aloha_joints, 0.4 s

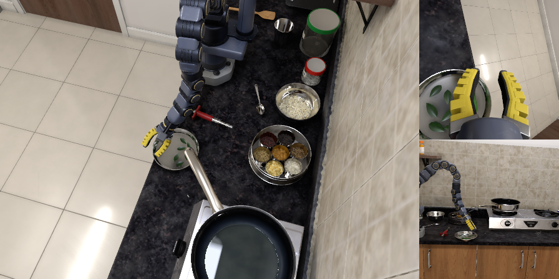R joints -5 16 1 34 42 -16 152, 422 -78 93, 55 -45 -71, -30 -89 34, 30. Camera 854 233 1097, -45 -13 -89, -27 96 0
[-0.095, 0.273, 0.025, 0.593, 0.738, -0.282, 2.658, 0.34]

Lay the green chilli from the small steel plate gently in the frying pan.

[0.103, 0.273, 0.231, 0.626, 0.190, -0.299, 2.553, 0.33]
